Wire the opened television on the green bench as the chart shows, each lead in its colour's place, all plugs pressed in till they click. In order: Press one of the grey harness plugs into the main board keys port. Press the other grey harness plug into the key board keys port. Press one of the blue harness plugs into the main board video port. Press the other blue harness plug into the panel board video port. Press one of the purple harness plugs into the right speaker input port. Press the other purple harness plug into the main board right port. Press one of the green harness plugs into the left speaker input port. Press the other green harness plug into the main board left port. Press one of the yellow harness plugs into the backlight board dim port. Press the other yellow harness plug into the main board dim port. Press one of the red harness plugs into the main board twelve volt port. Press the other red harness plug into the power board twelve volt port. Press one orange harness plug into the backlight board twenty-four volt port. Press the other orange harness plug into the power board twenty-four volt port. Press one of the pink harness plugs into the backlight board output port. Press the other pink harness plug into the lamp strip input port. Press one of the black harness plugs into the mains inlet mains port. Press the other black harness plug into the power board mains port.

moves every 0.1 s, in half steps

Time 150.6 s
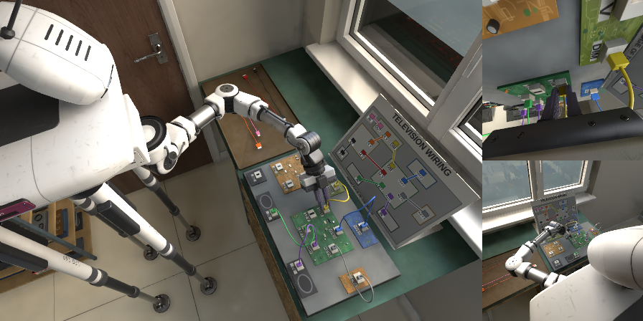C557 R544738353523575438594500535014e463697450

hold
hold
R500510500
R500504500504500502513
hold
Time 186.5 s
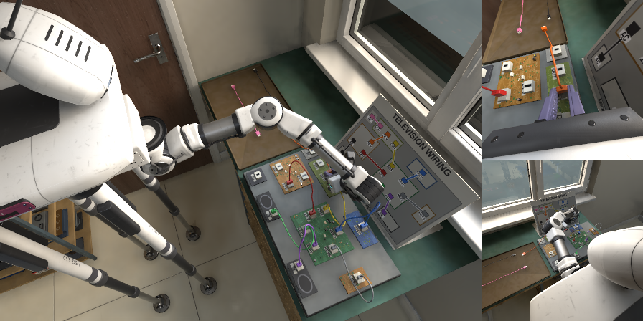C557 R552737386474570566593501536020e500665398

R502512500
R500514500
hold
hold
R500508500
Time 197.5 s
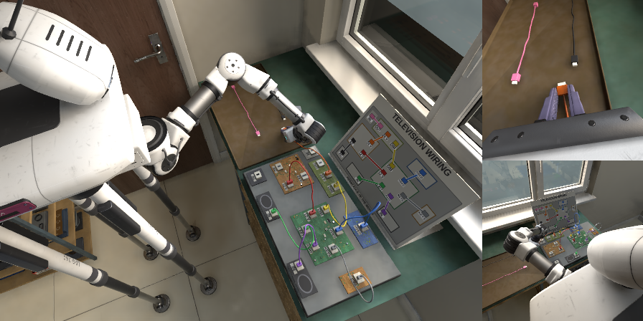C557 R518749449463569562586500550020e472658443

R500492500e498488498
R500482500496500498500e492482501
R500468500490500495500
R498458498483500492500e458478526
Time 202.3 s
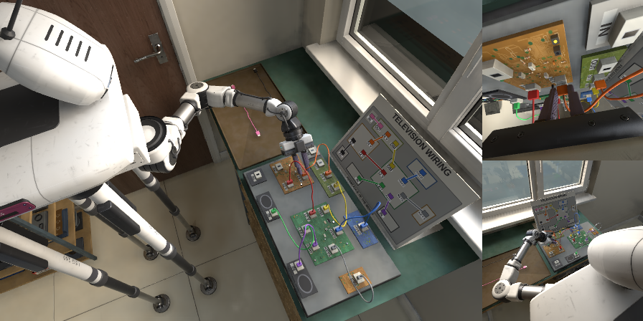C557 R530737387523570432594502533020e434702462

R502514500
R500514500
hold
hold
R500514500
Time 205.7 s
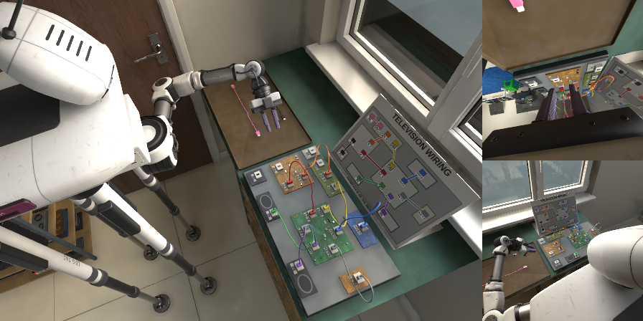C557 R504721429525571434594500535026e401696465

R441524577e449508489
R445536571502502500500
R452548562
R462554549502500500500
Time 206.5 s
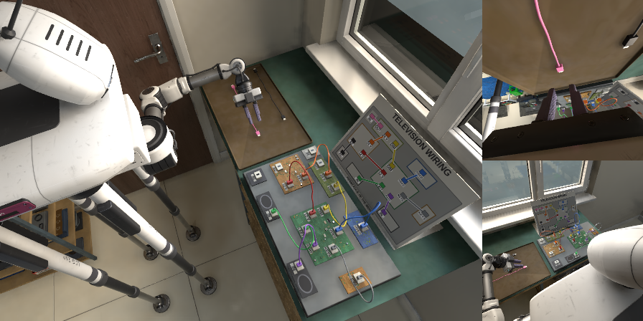C557 R487735450524572435594500535026e388702461

hold
hold
R502510496
R503524492
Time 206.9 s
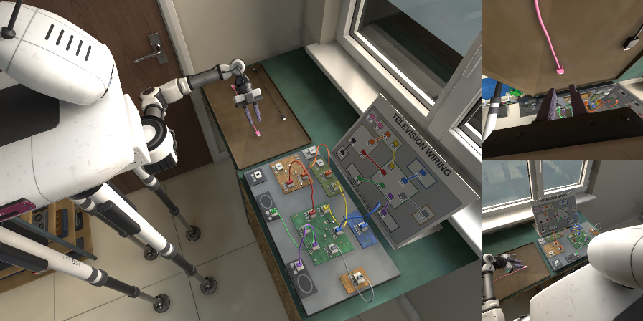C557 R488737450524572435594500535026e388702461

R505538488498502500500
R507548489496502500500
R505546490e505522494
R503534494e500514496
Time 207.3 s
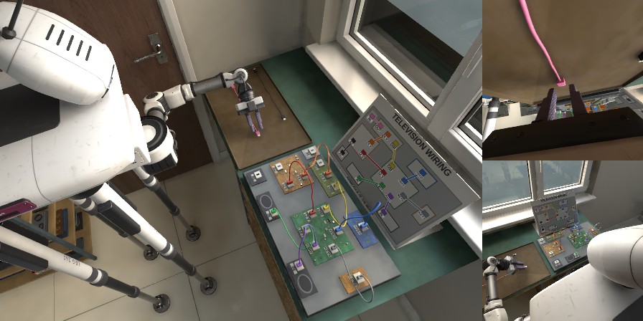C557 R489746448524571434594500534026e389708459

R500522498e500508498
R500514500
hold
R500502500
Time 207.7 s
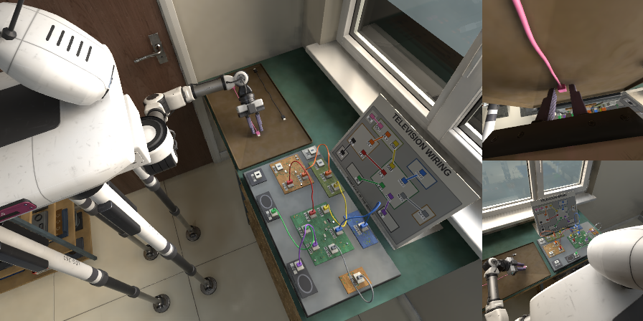C557 R489749448524571434594500534026e389709459

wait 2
R500502500
R500504502498500498474
hold
R500500500500500500500
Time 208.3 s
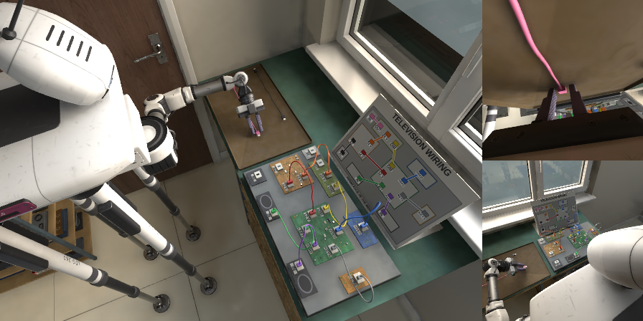C557 R489749448524570433594500534026e389710459

hold
hold
hold
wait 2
R500492500502500500500
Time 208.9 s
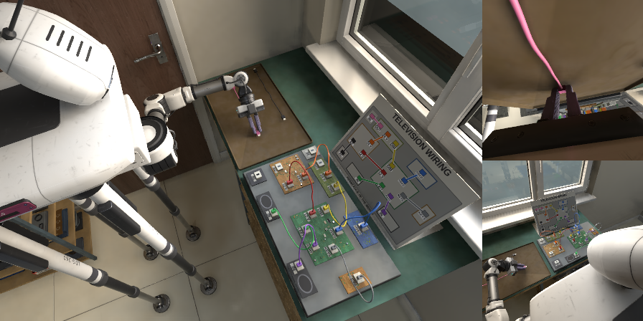C557 R489749448524571433594500534014e389710459

R500480500504500502500
R500460498512500505500
R505444494520500506500e504444518
R513434487527500508500e512426523
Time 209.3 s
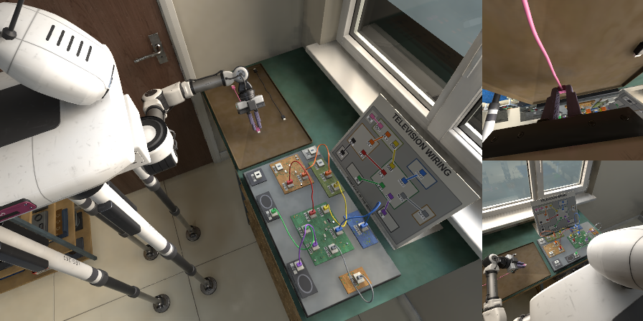C557 R489741447522577440594500534014e389703461

R522430480531500511500e526420524
R531430471535500513500e542414524
R535432465535500513500e558408521
R540436461537500513500
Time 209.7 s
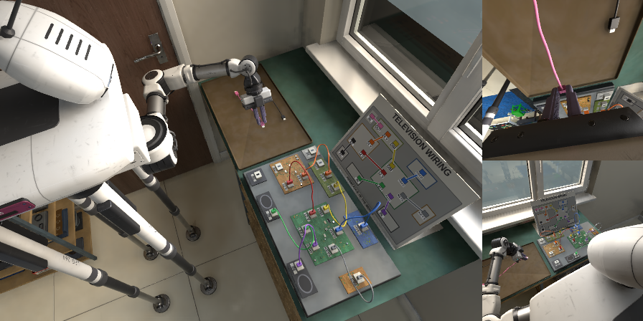C557 R495726441514591461594500534014e398684466

R542442460537498513500
R546456454535500513500e590410500
R551470450535500511500e599416491
R555484445537500511500e614426480
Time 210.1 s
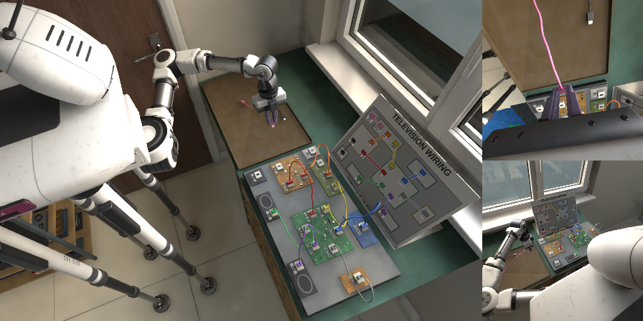C557 R505717432504599488594500534014e417664467

R559492441537500513500e625434469
R561498441535500513500e632444456
R561500441535500513500e634452444
R560500439537500511500
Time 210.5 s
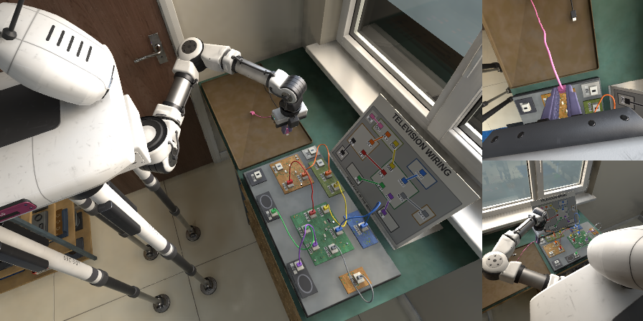C557 R518716419494599515594501535014e445652457

R560500439537500511500
R560502439537500513500
R559506441537500513500
R557518443537500511500e608506395
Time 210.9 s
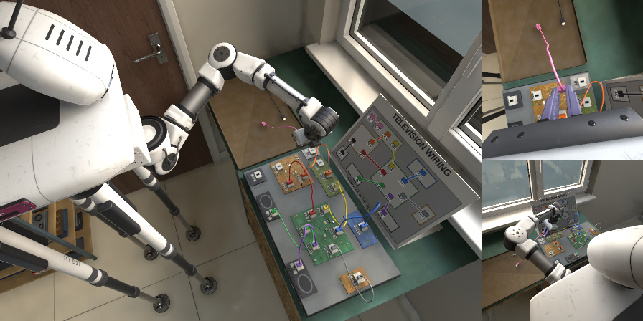C557 R531717406484590541594500535014e472649439

R553528446535500511500e598518392
R548534452533500511500e582522395
R540538459529500511500e568518396
R529530470521500508500e545516420
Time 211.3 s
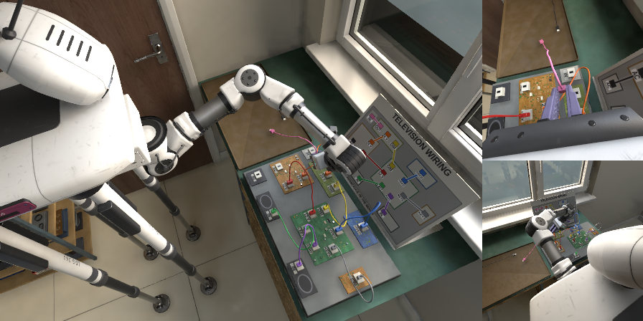C557 R542724396476575562593500536014e491653416

R520518480514502503500
R509510491506502501500
R502504498502500500500
hold
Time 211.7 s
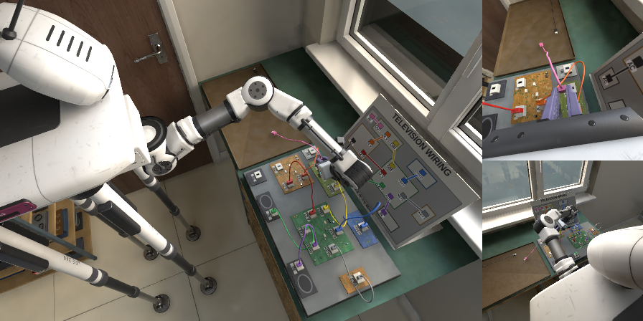C557 R544726393475570567594499535014e494655409

hold
hold
R497514510
R496528518498500502500
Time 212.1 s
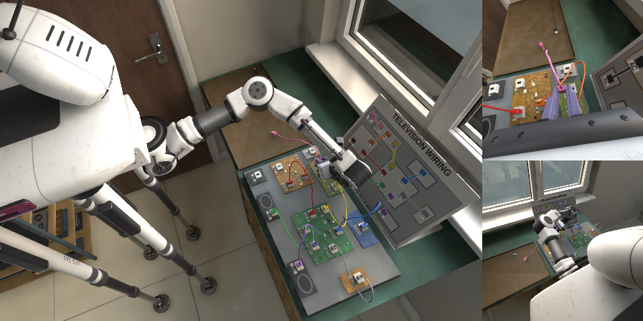C557 R544728395475570567594500535014e494655410

R496538518
R501538514498500500500
R507530513
R513516511
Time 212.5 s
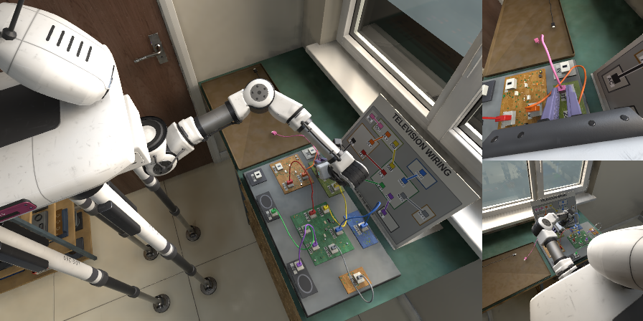C557 R545735398475571566594501535014e494660412

R515506509e505502492
R513504507
R508506505
R502510500
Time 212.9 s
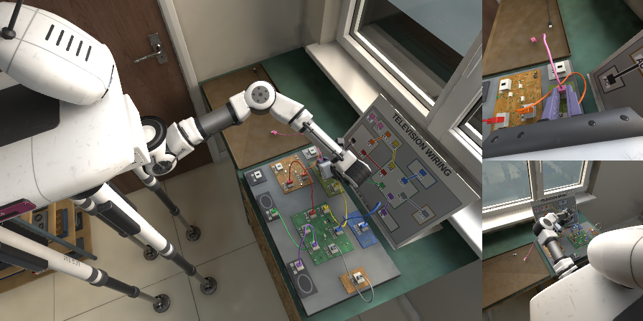C557 R547736399475571566594501535014e495661411

R496510500
R494510499
R500510502
R508512505
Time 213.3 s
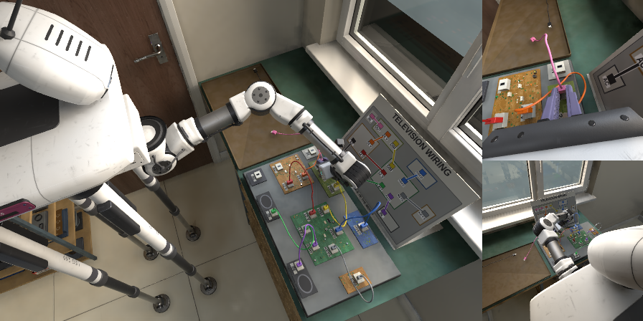C557 R547737399475570567594500535014e495661410

R506514503
R500514502
R498514500
hold
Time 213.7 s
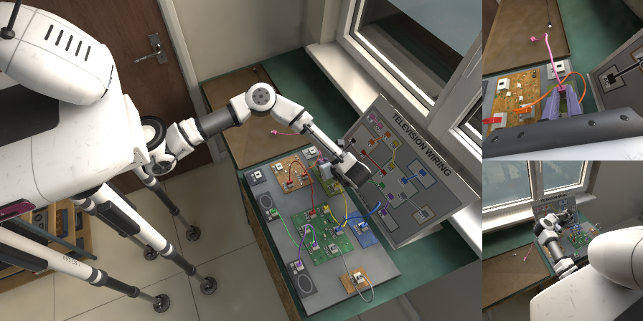C557 R547737399475570567594500535014e496662410

hold
R500514500
R500518500
R500520500
R500518500
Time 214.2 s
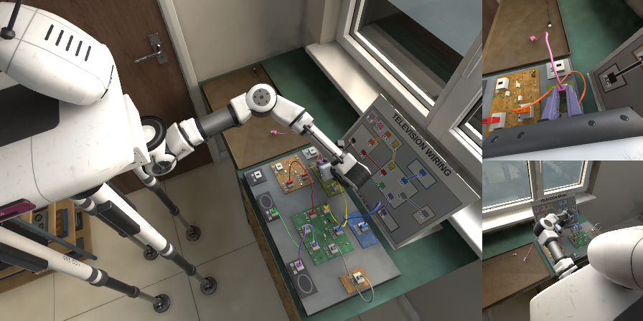C557 R547738399475570567594500535014e496663410

R500516500
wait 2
R500510500
R500504500496502500513
R500502500
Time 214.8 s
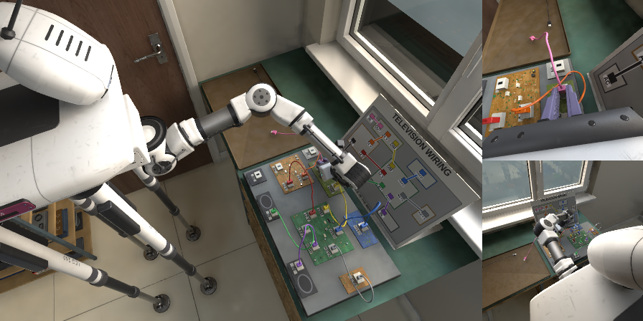C557 R547738399475570567594500535014e496663410

hold
hold
hold
hold
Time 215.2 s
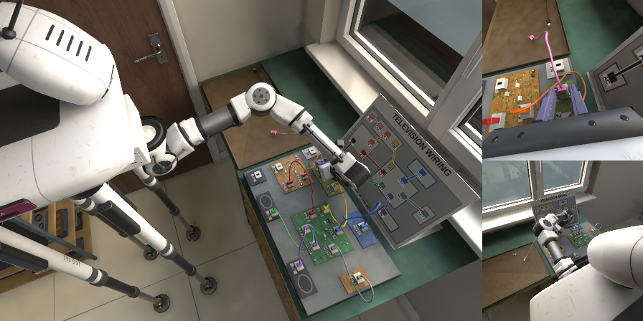C557 R547738399475571566594500535027e495663411

R500490498
R500478498
R498460500500498500500e494472499
R493448505500496500497e490462503
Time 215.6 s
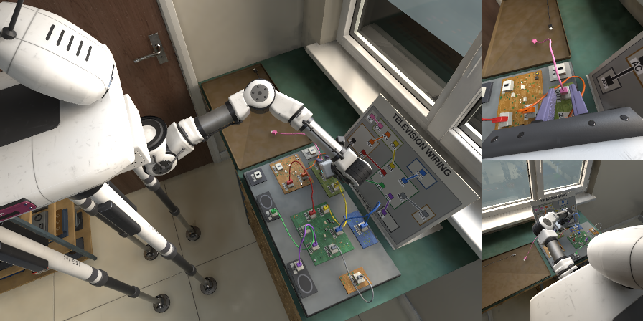C557 R547732399475571566594500535027e495659411

R478444520500496500500
R463450537500494500500
R447462556500494500500
R436476567502492502500e450462562
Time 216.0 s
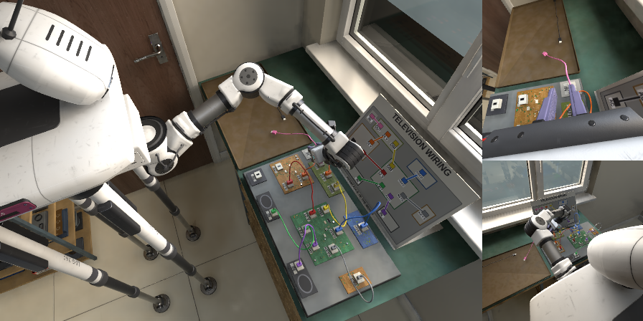C557 R538722408473571565592500539024e488651419

R429490572502492502500e446466561
R429502574500492500500e442472563
R431516572500492500500e445484559
R436530567500492500503e453496550
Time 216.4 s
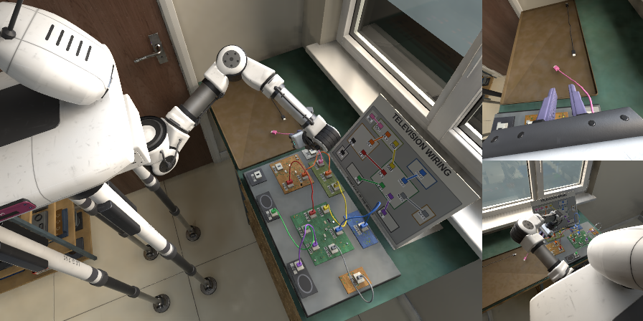C557 R522724423469571564590500544024e476645433

R445544557500494500500e462506543
R456548548500494500500e473514534
R467540533500494502500
R478528520
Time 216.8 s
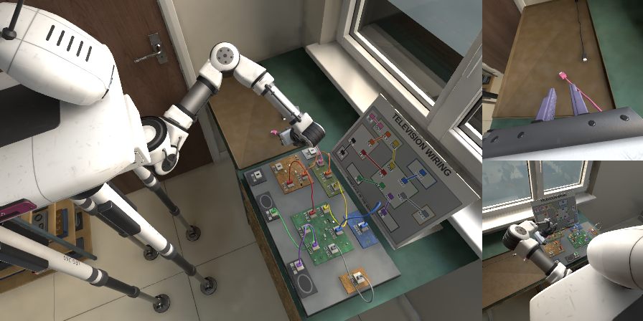C557 R514733432466571562588500548027e469647440

R489514511
hold
hold
hold
R502500502498496498500
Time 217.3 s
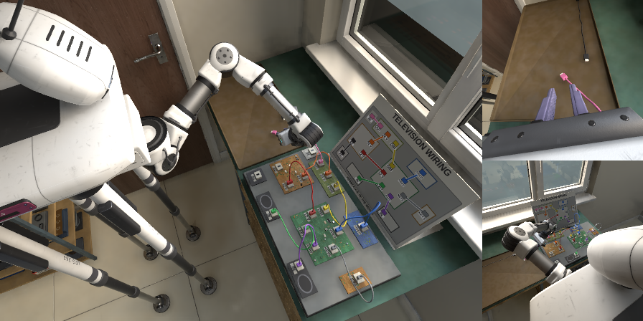C557 R513734433466571562588500548027e468648442

R502502504496492496500
R503504508493486493500
R505504510489480491500
R505504512485478489500
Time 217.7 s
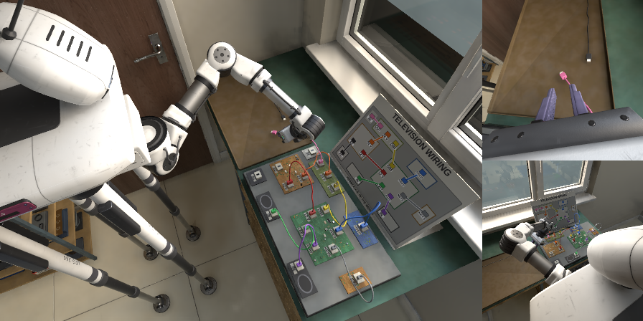C557 R514735435463577553581499558027e466649444

R505504514485476487500
R505504514485474487500e476504520
R505504514485474487500e474504520
R505504514487476487500e474506520
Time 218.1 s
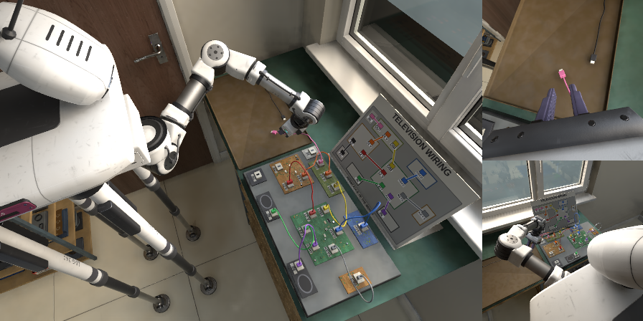C557 R515736438463585537568499573027e461650449

R505504512487478489500e478506516
R503504508491484493500e483506513
R501502506494490495500
hold
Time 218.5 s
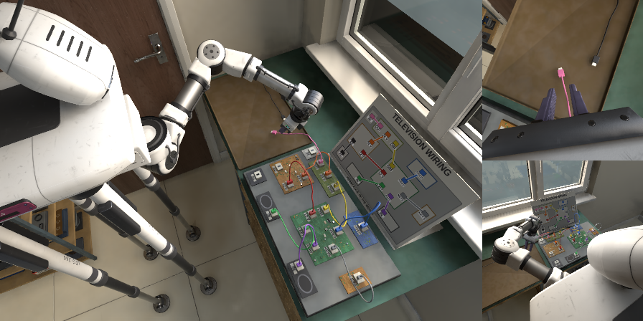C557 R515736440464589527560500580027e457652451

hold
hold
R491510507
R481520514500498500500
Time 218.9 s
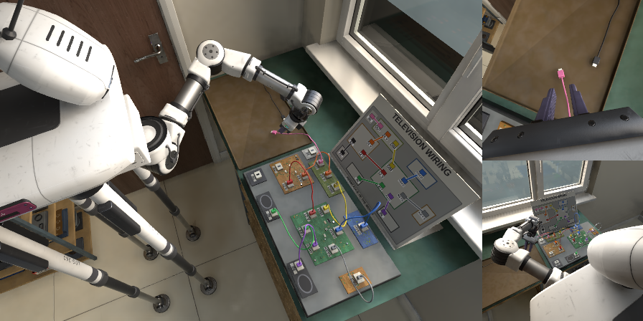C557 R514737441464589527560500580027e456652452

R468530523502498502500
R459538529502498504500
R466540525502498502500
R478534516e491508507
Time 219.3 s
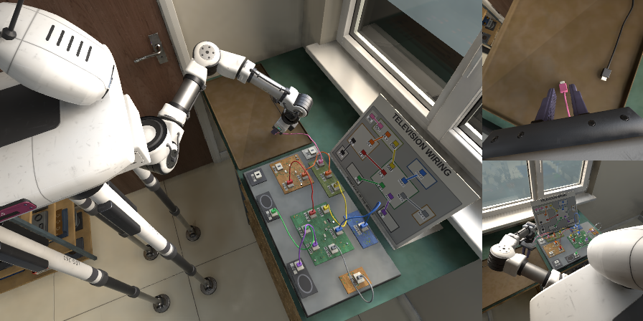C557 R507745446462588528559500581027e452655455

R491524507e504506500
R498514502
R500508500
hold
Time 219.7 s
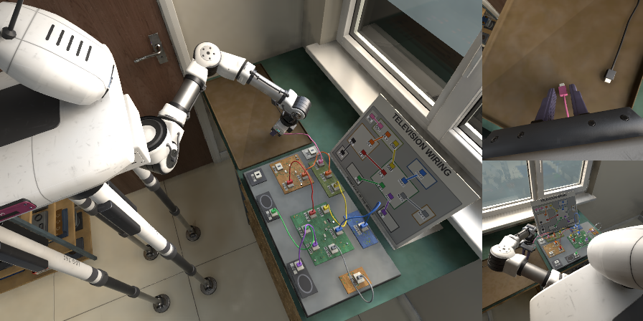C557 R506748447462588528559500581027e452656456

R500500500
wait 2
R500502500500500502500
R500502500500500502473
R500502500
hold
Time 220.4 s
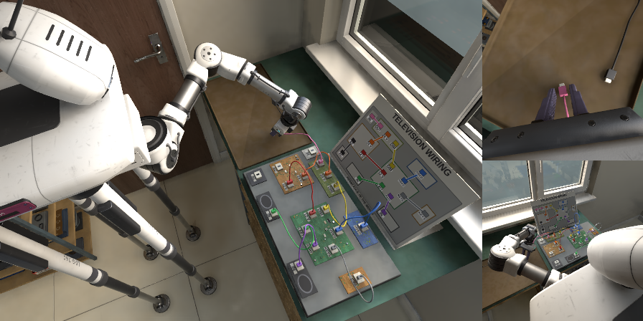C557 R506749447461588528559500581020e452656456

hold
hold
hold
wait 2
R500492500498500498500
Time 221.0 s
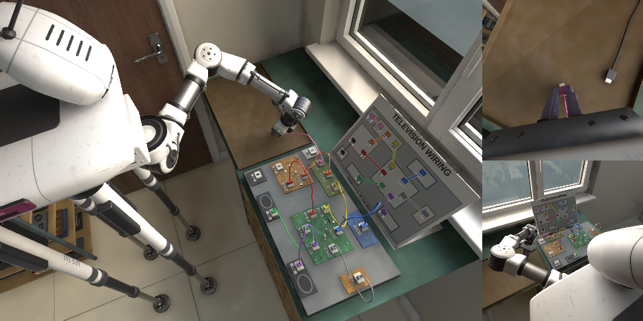C557 R506748447461588528559500581014e452656456

R500482500496502498500
R500470500492504495500
R500458500489506491500
R504450496481510484500
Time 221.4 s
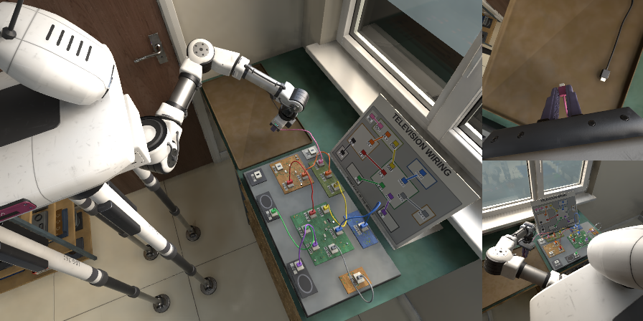C557 R506741447468592523562502578014e447653457

R511448491476512482500e444494519
R518452483474514482500e446516523
R524456478474514482500
R526458474474512482500
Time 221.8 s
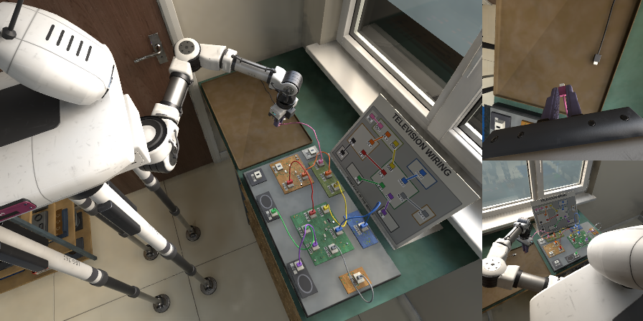C557 R511730443483598507570508571014e436654461

R528458474474512480500
R531464473474514480500
R535470469472514479500
R539478467472514479500
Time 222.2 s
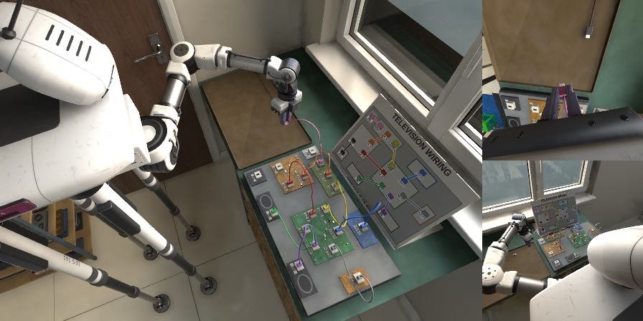C557 R518723436498599487578510561014e431659464

R539486465474514480500e501532506
R542494462474514480500
R544500460474514480500
R544504460474512482500
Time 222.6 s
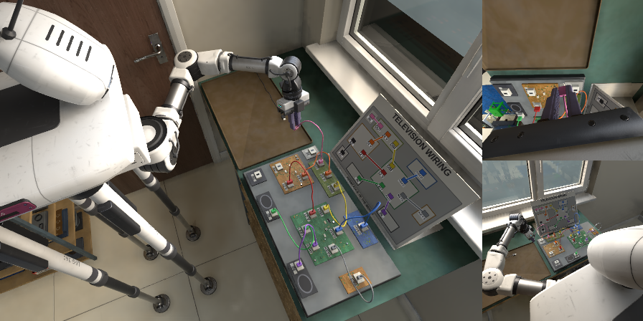C557 R527722428510594468586508551014e432668465

R544504462474512480500
R544506460474514480500e514556499
R544510462474514480500e520552496
R539512465476512482500
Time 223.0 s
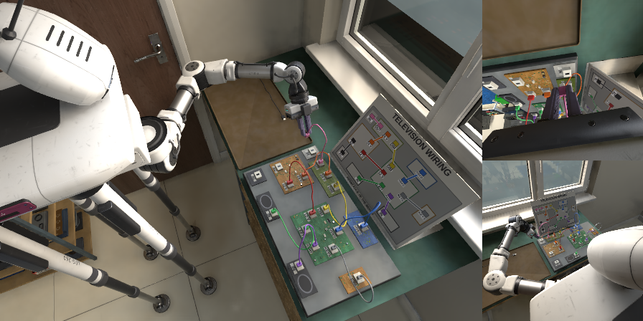C557 R536723420519584449591504540014e436680465

R535510469477510484500
R526506476483508486500
R516506483491506491500
R507504491
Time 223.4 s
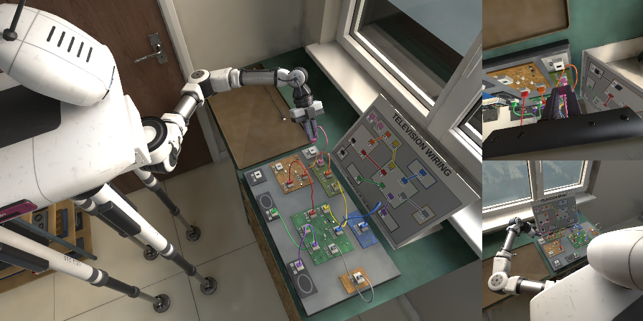C557 R541725415522576439594500535014e439689463

R502502498498500500500
hold
hold
hold
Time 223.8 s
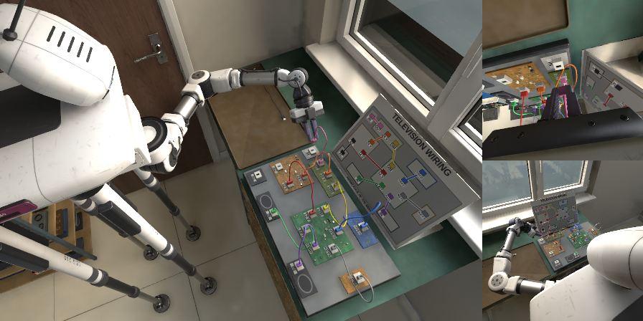C557 R542725415522576439594501535014e439690463

R500514500502500500500
R500530500
R500542498502502500500e500508498
R500544500504502502500e504510496
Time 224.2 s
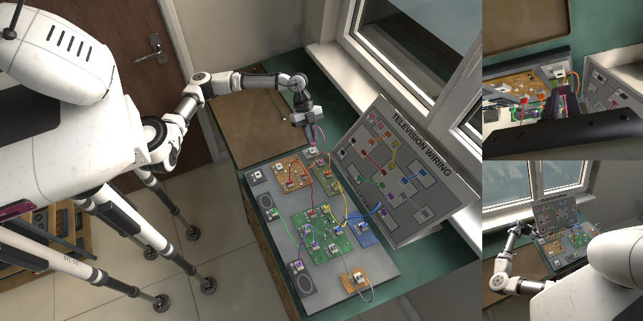C557 R542732415522577440594501534014e439691463

R500532500e500508498
R500520500
R498512500
R498512500
